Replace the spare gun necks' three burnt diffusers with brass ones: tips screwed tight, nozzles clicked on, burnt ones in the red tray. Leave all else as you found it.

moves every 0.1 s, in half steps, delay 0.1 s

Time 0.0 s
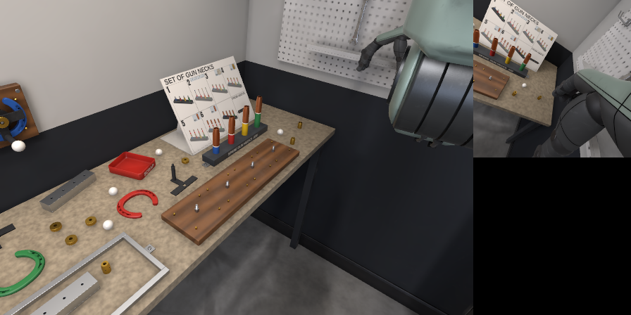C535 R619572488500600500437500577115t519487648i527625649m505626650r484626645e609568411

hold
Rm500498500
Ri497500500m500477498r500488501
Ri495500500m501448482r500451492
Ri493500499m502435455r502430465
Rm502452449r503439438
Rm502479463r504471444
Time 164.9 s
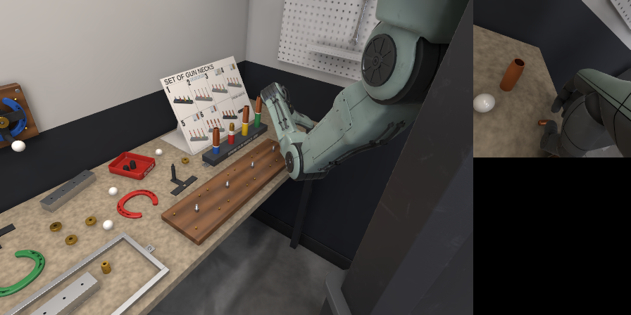C535 R569655508507600501597493522007t522537629i524575631m508553589r486549579e552610413

R500522500
R500512500500498500500
R503504503493484498500
R506502507486466496500
R507500508483454492500
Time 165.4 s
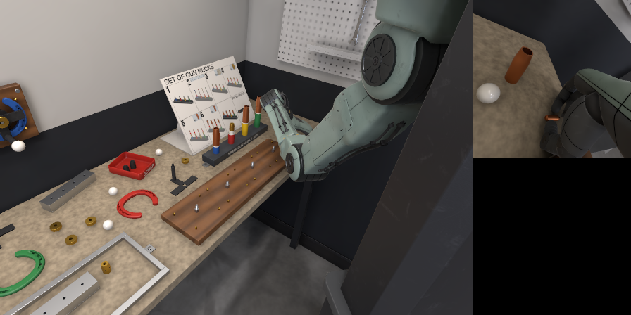C535 R569660509508600498595493530007t522537629i524575631m508553589r486549579e553610412

R507498508483448492500
R504500507485450490500
R504500505488456489500
R501502502494470493500
R501502502498484499500
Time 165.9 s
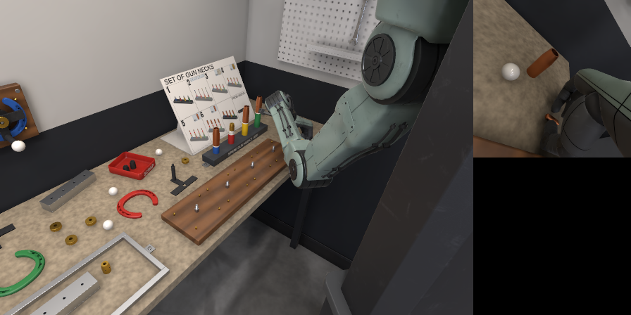C535 R571660510519598490572493569007t522537628i524575631m508553589r486549579e554613407

R500504500
hold
hold
Rt500503500i500496500
Rt500504500i500495500
hold
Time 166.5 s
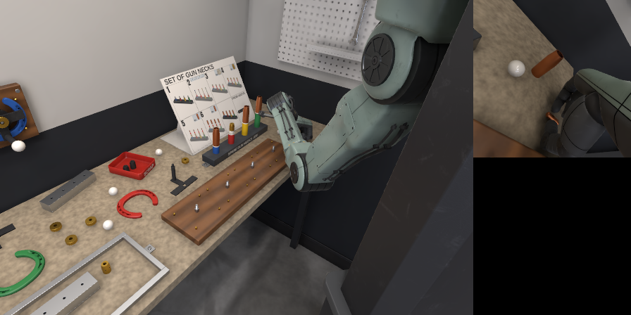C535 R571660511520598490569493572006t522538628i524575631m508553589r486549579e555614407

Rt500503500i500495500
Ri500495500
Rt500502500
Rt500503500i500496500
Rt500499500i500500501
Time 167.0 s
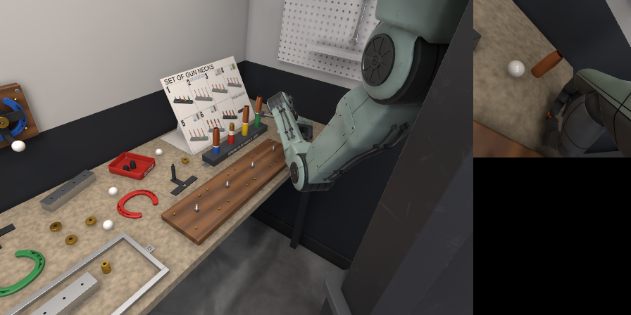C535 R571660511520598490569493572000t522543628i525568630m508553589r486549579e555614407

Rt500501499i500498499m500500498r500500498
Rt501502498m500500496r500500496
Rt501504499i501497499
Rm500500496r500500497
Rm500500496r500500497
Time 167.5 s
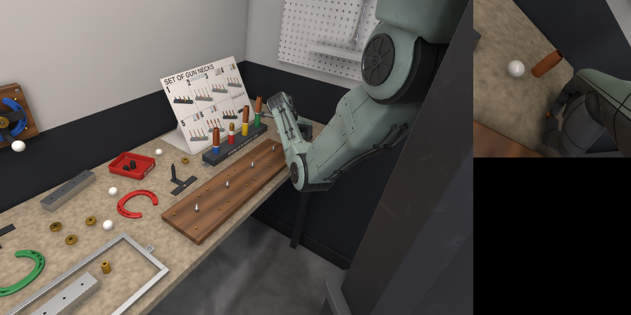C535 R571660511520598490569493572000t522543628i525567630m508553586r486549576e555614407

Ri500497499m500500496r500500497
Ri500496499m500500496r500501497
Rm500500496r500501497
hold
Rm500501498r500501498
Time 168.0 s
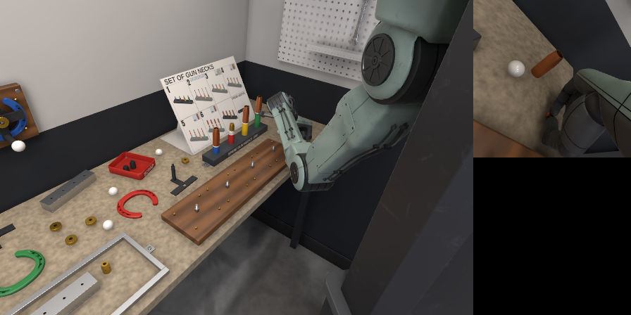C535 R571660511520598490569493572000t522543629i525567630m508553580r486550572e555614407

R499500498
R499494498
R500486500
R500478500t500502499i500498499m500499501r500500501
R500470500m500499503r500500502
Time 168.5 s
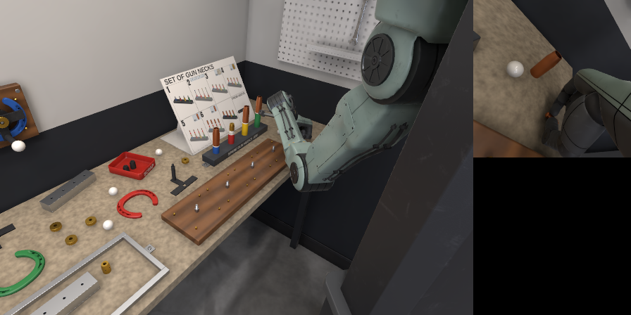C535 R571658510520598490569493572000t522543629i525567631m508554578r486550570e555614407

R500464500r500499502
R501470502m500500503r500499502
R500486500500500500500
R500498500
hold
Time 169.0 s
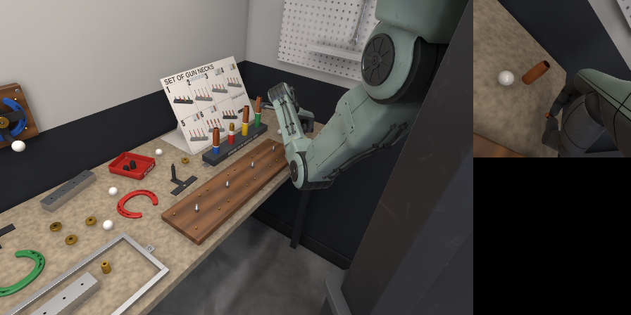C535 R571651510520598490569493572000t522543629i525567631m508553582r486549572e555613408

hold
R493478504501490502500
R484456509501476504500
R472446510501462504500
R460444505501450504500
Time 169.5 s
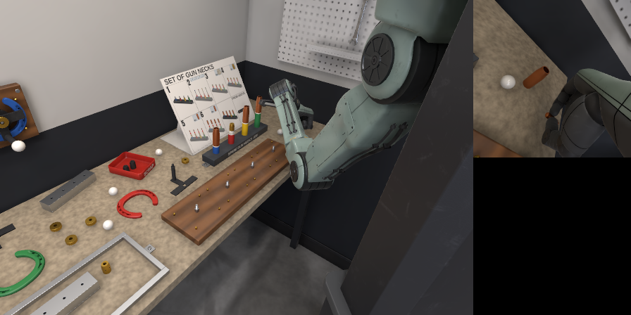C535 R568645512519598493560494580000t522543629i525567631m508553582r486549573e555614407

R446444499502440506500
R434446494500434508500t500503498i500497498
R426452490498430509500i501496498m500500499r500501499
R423456485498428507500t501504498m500500498
R420460482498428507500m500500497r500501498
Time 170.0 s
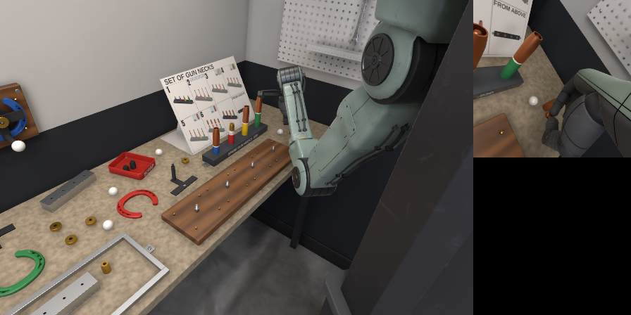C535 R551631511515599504503496600000t522543628i525566631m508553581r486550572e556615404

R418462482496428509500
R418468482494428508500m500501498r500500498
R416472483493426506500
R415478485492426507500
R413486488492428507500
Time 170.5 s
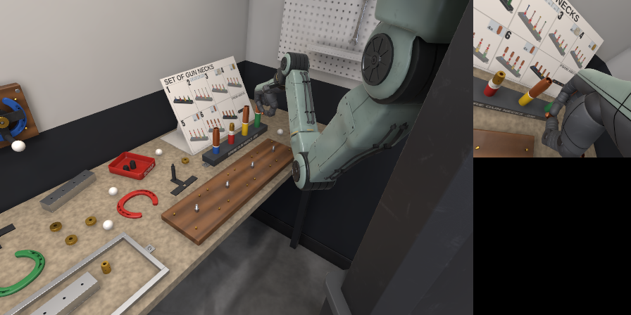C535 R530622507507599508445497583000t522543628i525566631m508554578r486551570e556613409

R410496493491428505500
R412504498491428505500
R421510502493432504500
R434514502494438502500
R456518500494448502500
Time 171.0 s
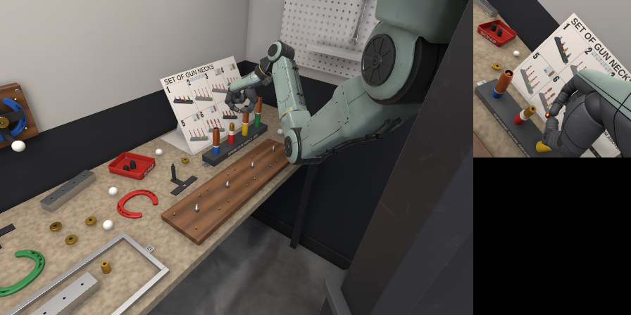C535 R505622505500600503403500524000t522543628i525566631m508554578r486550569e549599425

R475520499496458501500
R493522498498472501500
R503520497498484501500
R504512499498492501500
Rt500503499i500497498
